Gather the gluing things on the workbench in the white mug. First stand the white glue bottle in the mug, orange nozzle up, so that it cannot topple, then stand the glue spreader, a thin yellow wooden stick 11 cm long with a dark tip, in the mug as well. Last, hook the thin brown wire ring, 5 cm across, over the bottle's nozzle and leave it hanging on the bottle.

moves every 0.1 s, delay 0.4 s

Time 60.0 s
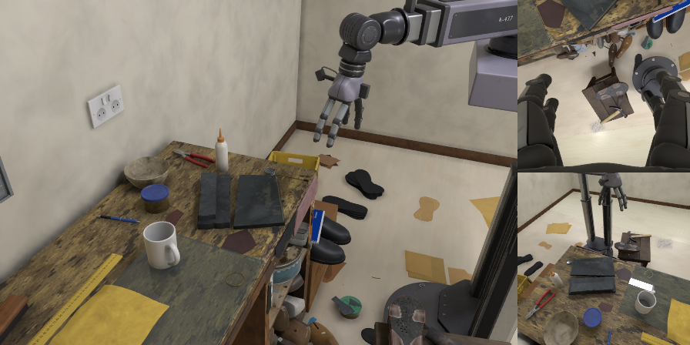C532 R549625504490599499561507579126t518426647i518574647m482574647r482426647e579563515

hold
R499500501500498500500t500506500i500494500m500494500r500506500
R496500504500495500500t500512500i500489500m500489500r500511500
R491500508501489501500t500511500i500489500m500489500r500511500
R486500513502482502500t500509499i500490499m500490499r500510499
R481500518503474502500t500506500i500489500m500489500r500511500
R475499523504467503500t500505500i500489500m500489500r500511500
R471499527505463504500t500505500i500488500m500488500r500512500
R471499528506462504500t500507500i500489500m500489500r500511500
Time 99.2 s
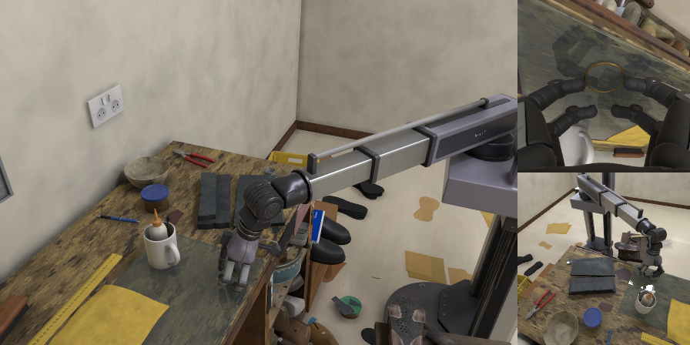C532 R479698451464593498507500400041t518472631i518529631m482516628r482484628e523641465

R500474500e503478500
R500471500e504478501
R500471500e503478501
R500473500e501478500
R500473500e501478500
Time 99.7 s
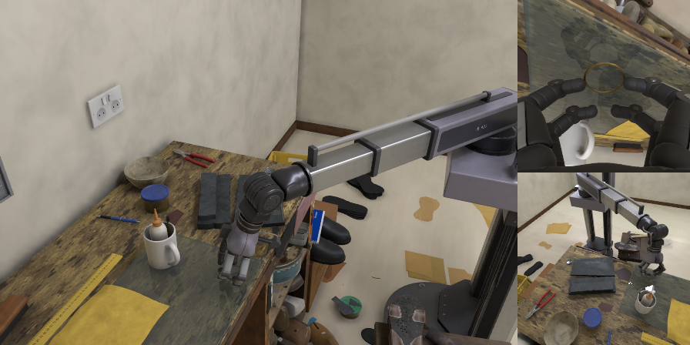C532 R479692451464593498507500400041t518472631i518529631m482516628r482484628e523634465

R500473500e501478500
R500473500e500478500
R500473500e501478500
R500473500e501478500
R500472500e501478500
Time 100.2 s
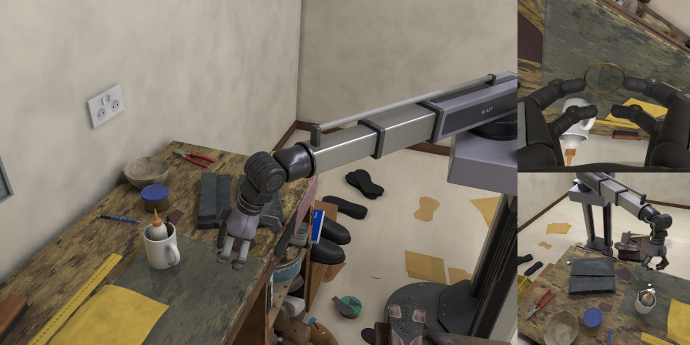C532 R479679451463593497507500400041t518472631i518529631m482516628r482484628e524622465

R500473500e500478500
R500474500e500478500
R500473500e500478500
R500475500e499478500
R500480500e497479499
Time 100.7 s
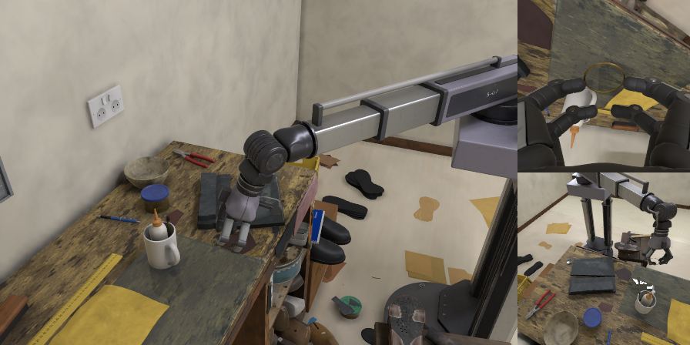C532 R479666451462593497507500400041t518472631i518529631m482516628r482484628e524609465

R500486500e497485500
hold
R500500500
hold
hold
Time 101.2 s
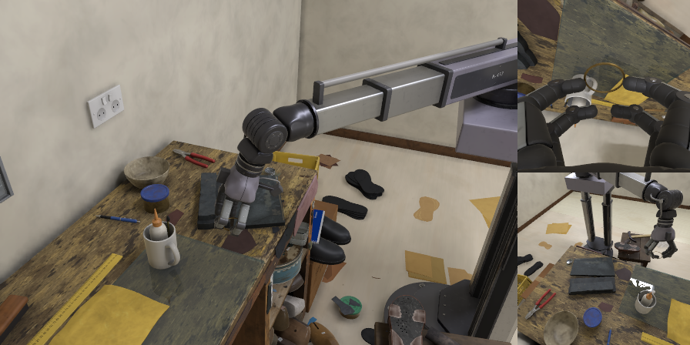C532 R480654451464593497507500400041t518472631i518529631m482516628r482484628e523597465

R496500501
R490500503
R481500507
R473500510500499500500
R462500513
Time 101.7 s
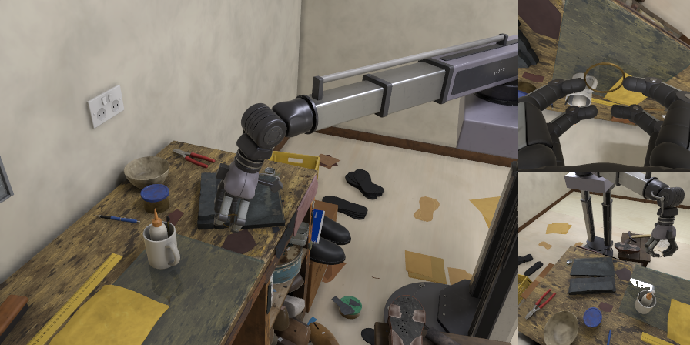C532 R479653451464593497507500400041t518472631i518529631m482516628r482484628e523595465

R455500515500498500500
R451500516500498500500
R450500516500498500500
R450500516500498500500
R453500515500498500500
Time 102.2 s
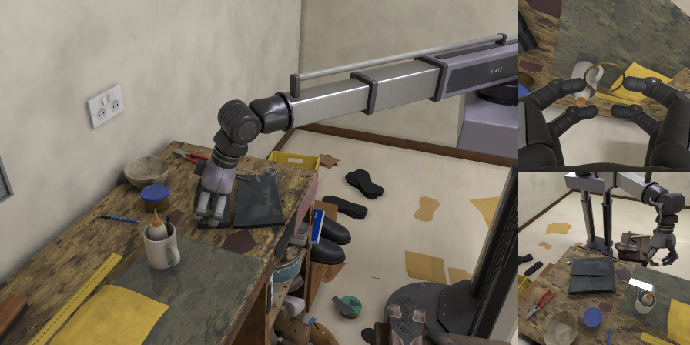C532 R465653456464593497508500400041t518473631i518529631m482516628r482484628e511595468

R459499513500498501500
R468499510
R479500507500499500500
R488500504
R494500502
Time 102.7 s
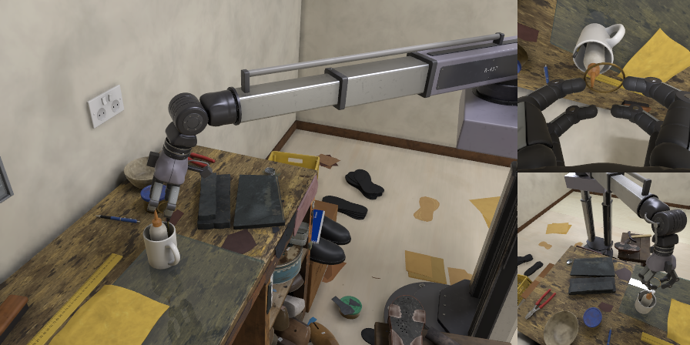C532 R438653464465593496512500401041t518473631i518529631m482516628r482484628e485595476

hold
hold
hold
R500502500
R500508500e500508500
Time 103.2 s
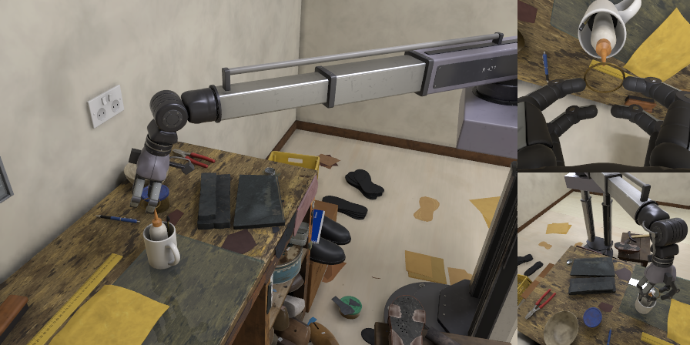C532 R430653467465593495514500401041t518473631i518529631m482516628r482484628e475595479

R500517500e500516500
R500524500e499521500
R500527500e498523500
R500527500t501507498e498522500
R500523500e500522500
R500516500i499488495e502517501
hold
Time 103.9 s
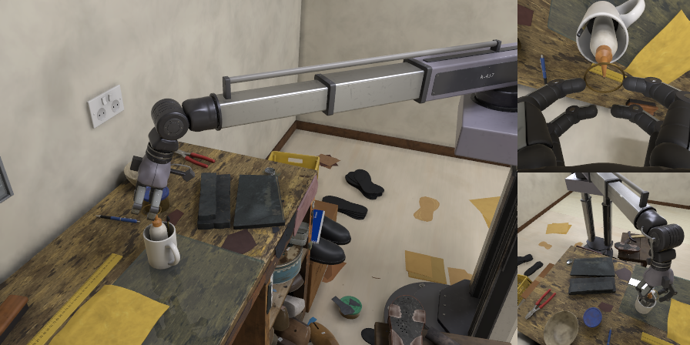C532 R430659467465593495514500401041t518473631i518529631m482516628r482484628e475602479

hold
hold
hold
Rt499506497i500490497
Rt500503499i500496499
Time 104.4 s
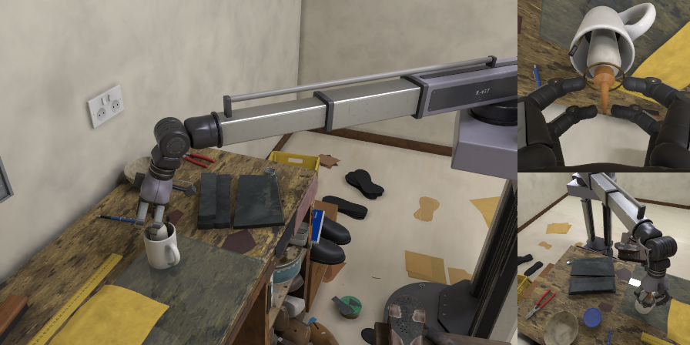C532 R430669467464593495514500401041t519472632i518529631m482516628r482484628e475611479

Rt500499500i500501500
Rm500501500r500499500
Rt500498500i500502500m500503500r500497500
Rt500496499i500505503m500510501r500490501
Rt500493501i500510510m500516505r500484505
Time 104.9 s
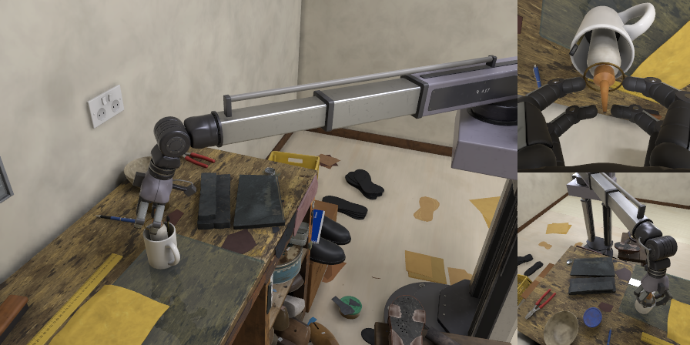C532 R430668467465593495514500401041t519472632i518529631m482516628r482484628e475611479

Rt500495502i500508508m500514505r500486505
Ri500502503m500509504r500491504
Ri500497497
Ri500496495m500502501r500498501
Ri500497496
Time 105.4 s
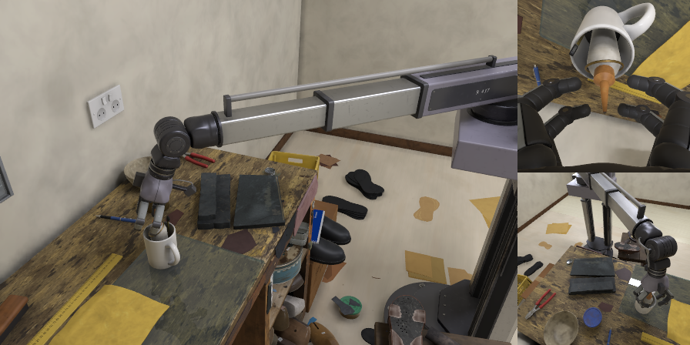C532 R430668467465593495514500401055t519466633i518537638m482528631r482472631e475611479

hold
hold
R500498500500500502500t500498504i500505506m500505506r500495506
R500496500499500505500t500490513i500511513m500511513r500489513
R502492501499500510500t500488511i500514510m500515511r500485511
R507488502498500513500t500485506i500516505m500516506r500484506
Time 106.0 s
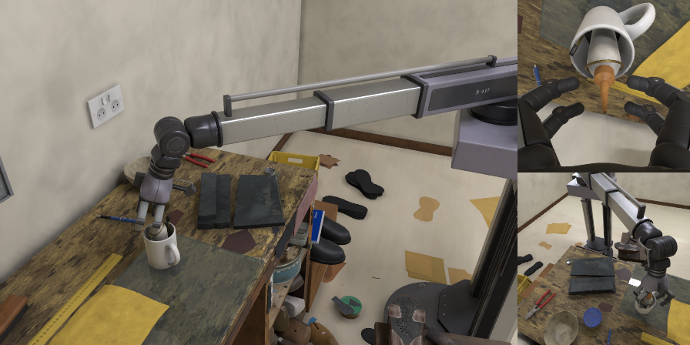C532 R430668467465593495514500401053t519465634i518534634m482534634r482466634e475611479

R520488503498500512500t500485501i500515501m500515501r500485501
R533490504499500509500t500488500m500510500
R542493506499500506500
R548496507499500504500m500502500r500498500
R550498508
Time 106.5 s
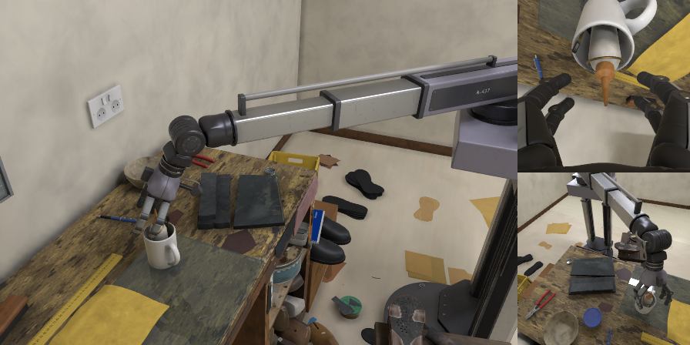C532 R432664468451587493514500401087t519449646i518552646m482553647r482447647e483611481

R549499507
R542500506
R534500505500500500500
R522500503
R513500502
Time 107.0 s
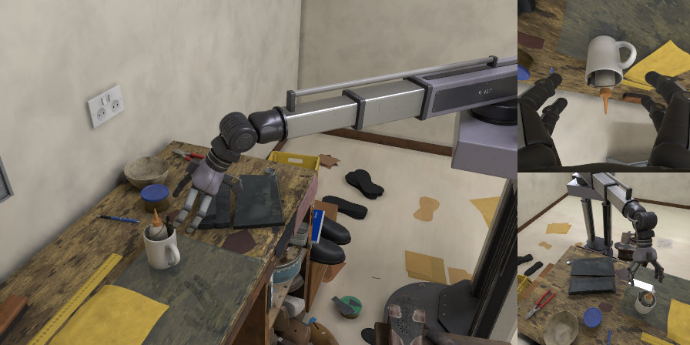C532 R456661471444582492514500401104t519440646i518560646m482560646r482439646e511611485

R505500501
hold
R500500500
hold
hold
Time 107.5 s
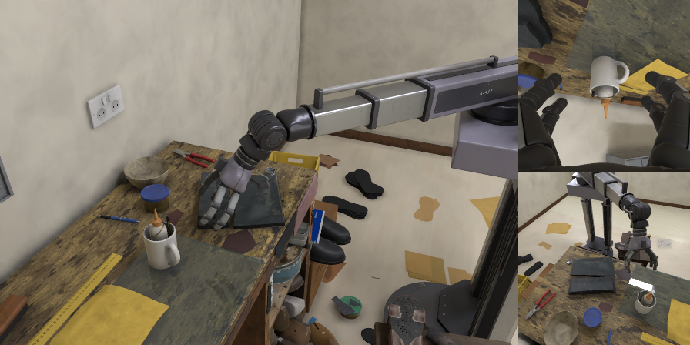C532 R469661473443582492514500401104t519440646i518560646m482560646r482439646e527611488

hold
hold
hold
hold
hold
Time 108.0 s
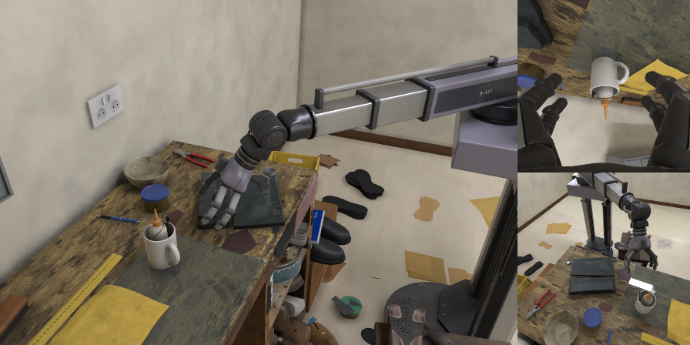C532 R470661473443582492514500401104t519440646i518560646m482560646r482439646e527611488

hold
hold
hold
hold
hold
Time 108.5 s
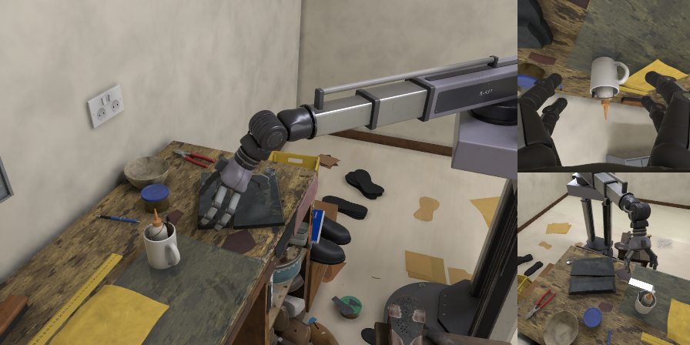C532 R470661473443582492514500401104t519440646i518560646m482560646r482439646e527611488

done
